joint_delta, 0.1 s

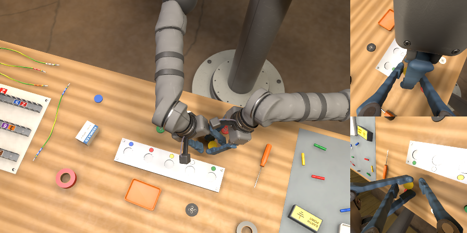R joints 77 -9 -76 26 -110 98 -39, 624 115 82, -22 44 -87, 57 -66 -48, 62. L joints 53 35 -56 97 -149 89 -30, 623 117 83, 36 -32 -88, -79 -61 -11, 29. Camera 945 208 1147, -29 -21 -93, -55 83 -1

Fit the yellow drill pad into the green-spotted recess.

R504503500504501505500500 L500500500500500500500496
